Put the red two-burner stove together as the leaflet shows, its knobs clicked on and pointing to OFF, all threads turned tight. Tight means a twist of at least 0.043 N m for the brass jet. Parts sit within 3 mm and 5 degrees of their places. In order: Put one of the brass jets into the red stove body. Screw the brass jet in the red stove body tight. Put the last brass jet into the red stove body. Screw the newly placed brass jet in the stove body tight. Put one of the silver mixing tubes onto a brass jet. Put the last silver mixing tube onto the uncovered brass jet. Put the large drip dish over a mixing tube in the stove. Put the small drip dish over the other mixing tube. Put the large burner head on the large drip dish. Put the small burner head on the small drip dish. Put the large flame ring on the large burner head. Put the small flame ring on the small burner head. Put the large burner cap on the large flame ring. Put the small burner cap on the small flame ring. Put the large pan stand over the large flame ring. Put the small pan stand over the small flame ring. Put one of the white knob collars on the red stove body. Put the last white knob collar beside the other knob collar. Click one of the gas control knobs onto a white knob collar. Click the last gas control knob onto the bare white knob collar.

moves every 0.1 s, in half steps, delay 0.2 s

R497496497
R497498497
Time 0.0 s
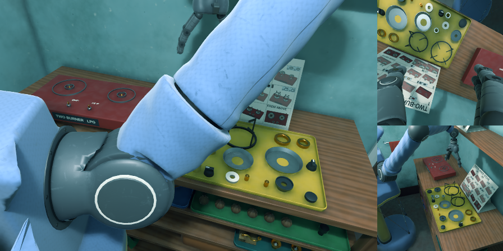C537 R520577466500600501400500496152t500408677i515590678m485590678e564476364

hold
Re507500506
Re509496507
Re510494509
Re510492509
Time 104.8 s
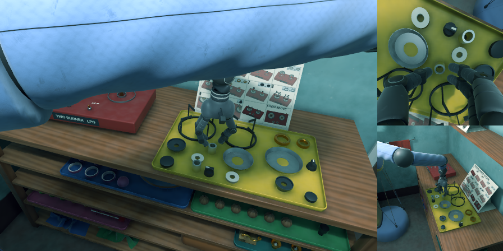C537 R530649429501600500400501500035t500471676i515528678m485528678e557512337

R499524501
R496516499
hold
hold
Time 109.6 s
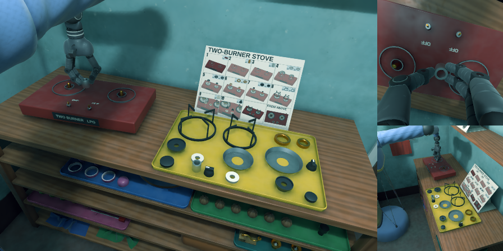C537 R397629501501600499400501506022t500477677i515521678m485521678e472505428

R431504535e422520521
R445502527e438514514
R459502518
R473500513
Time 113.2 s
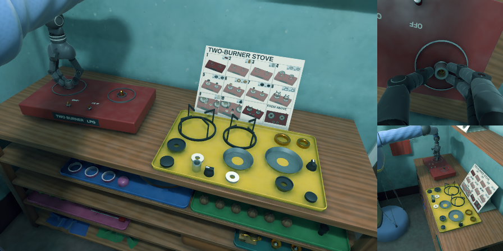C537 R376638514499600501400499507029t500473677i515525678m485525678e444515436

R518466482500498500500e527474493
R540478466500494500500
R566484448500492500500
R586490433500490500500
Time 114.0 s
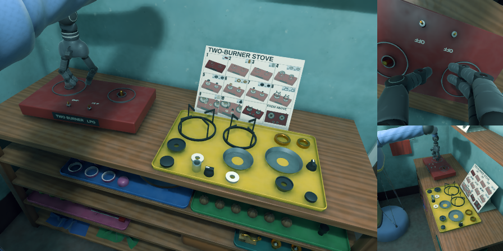C537 R397630498499600502400499499036t500470677i515528678m485529678e470504429

R598502425499488499500e596486446
R598504422499488499500e590488443
R598506422497488500500e593496438
R595508422497490500500e590500435
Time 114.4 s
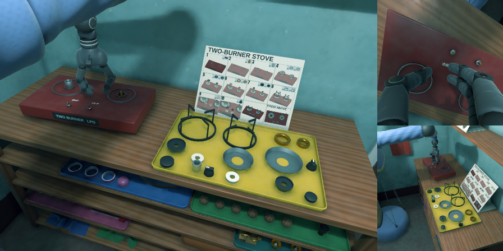C537 R419630481499600502401500489036t500470677i515528678m485529678e493501417

R596508424499490499500e585498432
R596510424499488499500e579496429
R595510425497488500500e578500425
R593510426497490500500e575502422
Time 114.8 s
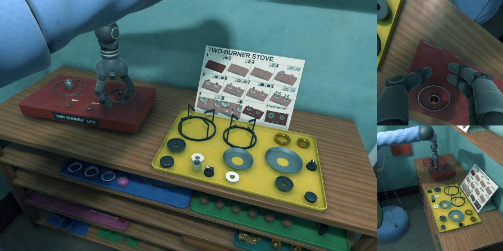C537 R441633464499600501402500481036t500470677i515528678m485529678e513499402

R595514425499490499500e575506416
R593514424499488499500e572510414
R595514422499488499500e568510409
R595516425500490500500e562508407
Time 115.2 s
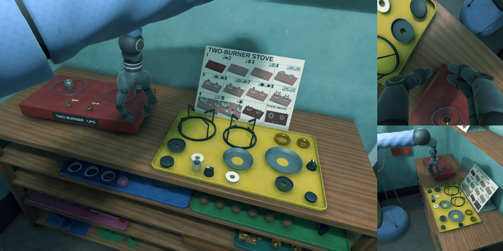C537 R462636448500600501404500473036t500470677i515528678m485529678e530499384

R593518426500490500500e559508401
R592516425499488499500e555510400
R593518426499488499500e551518398
R592520428499490499500
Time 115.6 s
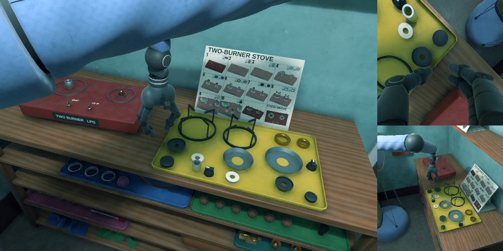C537 R483640431499600501406499465036t500470677i515528678m485529678e545500363

R585522432500490497500e548550390
R575520439501492499500e542570390
R561518450500494500500e530554411
R545514463499494499500
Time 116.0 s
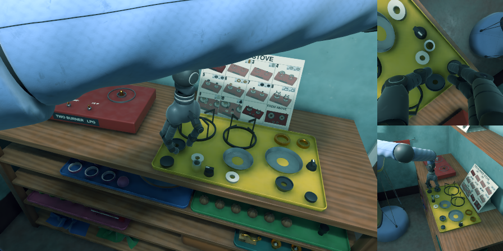C537 R503645416500600500410500457036t500470677i515528678m485529678e555506340

R530508476500496497500
R518504484500498497500
R511502489
R506500492
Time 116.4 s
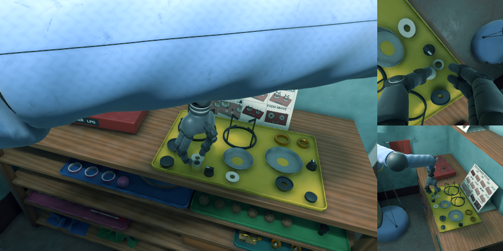C537 R513648409500600500411500454036t500470677i515528678m485529678e560513325

hold
hold
hold
hold
hold
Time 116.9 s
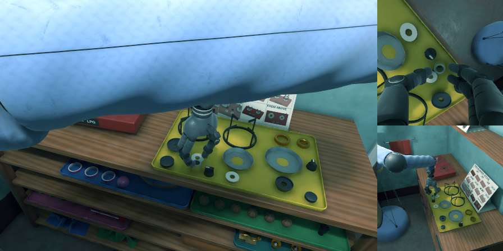C537 R515649407501600500411500454036t500470677i515528678m485529678e560514323

hold
hold
hold
R496496499
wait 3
R501516501500498500500
R503532503e501532501
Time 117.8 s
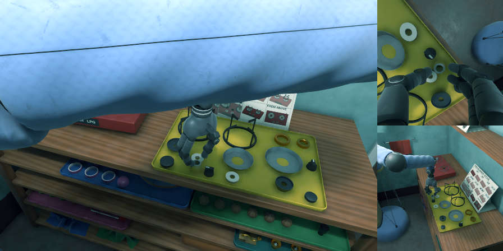C537 R514649407501600500411501454036t500470677i515528678m485529678e560514323

R503536503501500501500
R500528500e503532492
R499514499e500524497
hold
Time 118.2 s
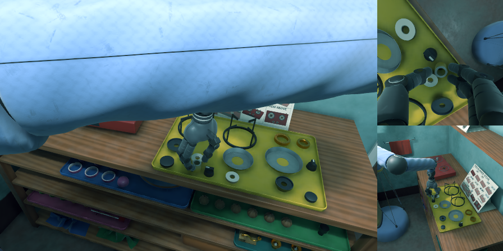C537 R515655408500600500412500453036t500470677i515528678m485529678e560518324

hold
hold
Rt500505500i500496500m500495500
R497498497500500500500t500506500i500495500m500494500
Rt500506500i500495500m500494500
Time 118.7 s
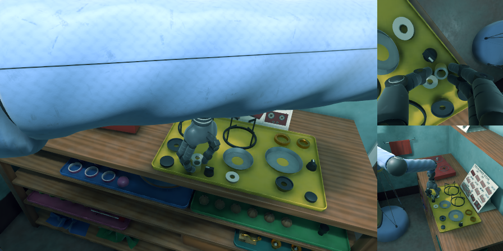C537 R515657408500600500412500453036t500470677i515528678m485528678e561521323

Rt500506500i500495500m500494500
R497496500t500506500i500495500m500494500
Rt500501499i500495500m500499499
Rt500505498i500498499m500496498
Rt500509496i500495498m500493497
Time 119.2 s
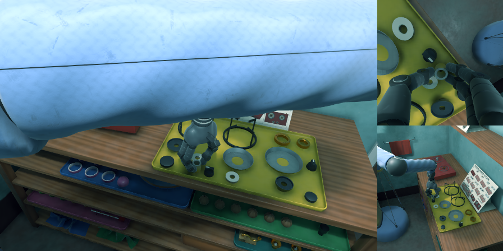C537 R515657408500600500412500453023t500477678i515522678m485522679e561521323

Rt500511496i500495497m500492497
Ri500494498
Rt500509497m500492498
hold
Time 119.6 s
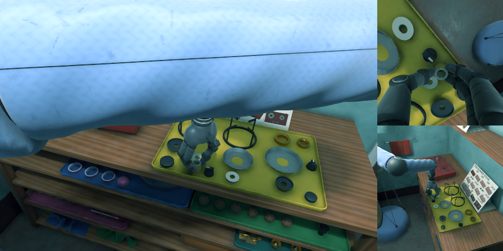C537 R515657408500600500412500453022t500478677i515521678m485522678e561521323

hold
R496478501t500510497i500493498
R490462507
R476460524500504500500m500491497
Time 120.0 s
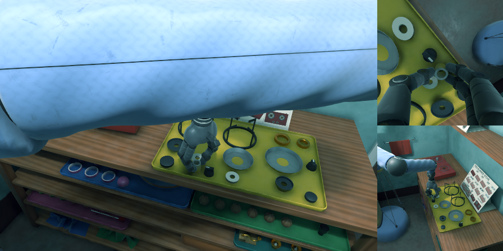C537 R515657408500600500412500453021t500478676i515521678m485522678e561521323

R460466542499508499500
R441470565499512499500e482486581
R426470579499514499500e472484602
R419470589500516500500e463486610
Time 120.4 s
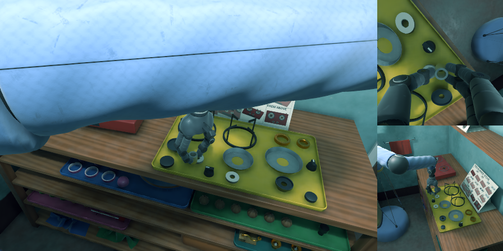C537 R510650413500600500410500456021t500478677i515521678m485522678e559518328

R417470592500516500500
R417472589500516500500
R417472589500516500500
R418470591501516499500e445492600
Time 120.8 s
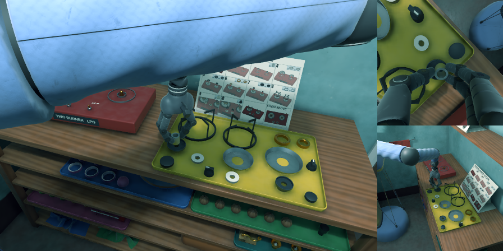C537 R494644432500600500406500467021t500478677i515521678m485521678e552515352

R417470592501516499500e439488598
R417470592501516499500e439494592
R418472591501516501500e428478592
R418472591501516501500e419460592
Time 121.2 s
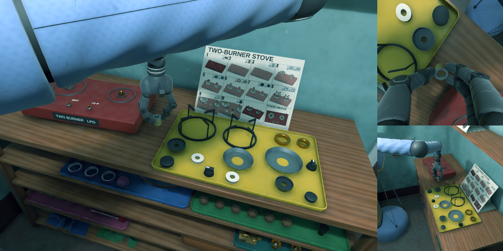C537 R476638452500600500402500479021t500478677i515521678m485521678e539513375

R417478589501516499500e415480591
R419474592501516499500
R419482586500516500500
R427486579503514500500
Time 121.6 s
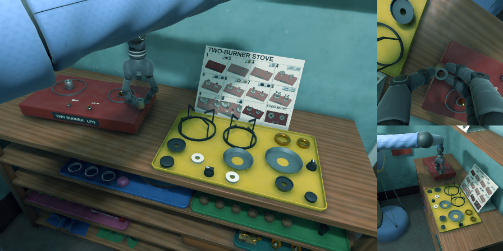C537 R458633473500600500400500491021t500478677i515521678m485521678e522507395

R435488571503512500500e425492558
R448492555501510499500e429474548
R459494544501508499500e443486537
R470498530503506500500e465506524
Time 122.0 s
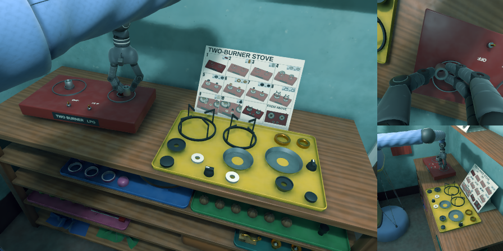C537 R443631490500600500400500502021t500478677i515521678m485521678e505507410

R482500518e475506517
R489500511501502501500e482508513
R490498507e489510508
Re494508506
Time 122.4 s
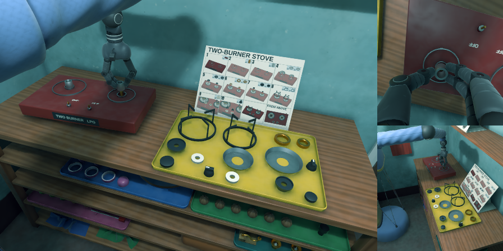C537 R436630498501600500400501506021t500478677i515521678m485521678e496504416

hold
hold
hold
hold
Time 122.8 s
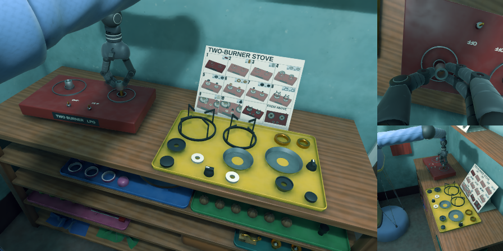C537 R435630499500600500400500507021t500478677i515521678m485521678e495505417

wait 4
R503512500499500501500
R507526501499500504500
R504530501
R500524500501500501500
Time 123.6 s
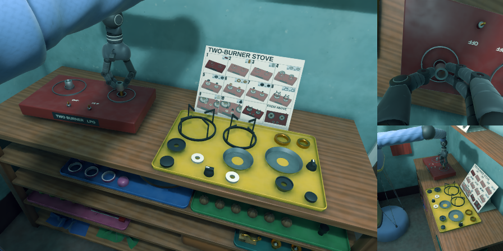C537 R436633499499600499400499507021t500478677i515521678m485521678e495506417

R496522499
R497516497
R499508499
hold
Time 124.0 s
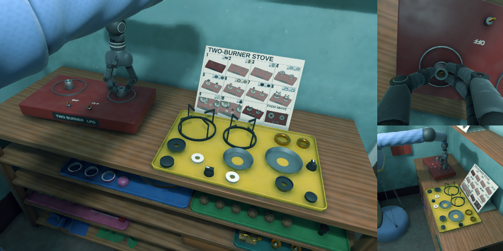C537 R436639500498600500400498507021t500478677i515521678m485521678e496510417

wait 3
R497498500t500505499i500496499m500496499
Rt500500501i500499500m500499500
Rt500499500i500502500m500502500
R499496499t500498499i500503500m500503500
R499490499t500497499i500504500m500504500
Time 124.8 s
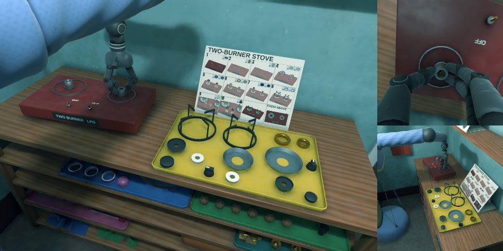C537 R436639500498600500400498507023t500477677i515522678m485522678e496511417

R497480497t500492500i500508500m500508500
R497466497t500485500i500515500m500515500
R503458494t500479500i500521500m500521500
R520464486t500475500i500525500m500524500
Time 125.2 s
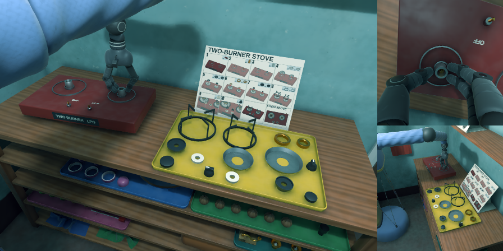C537 R436637500498600500400498507036t500471677i515529678m485529679e496510416

R541476476t500474500i500527500m500526500e531482477
R571484463500498500500t500476499i500527499m500527499
R590488452500496500500t500476499i500526499m500527499
R602492443t500481500m500519499
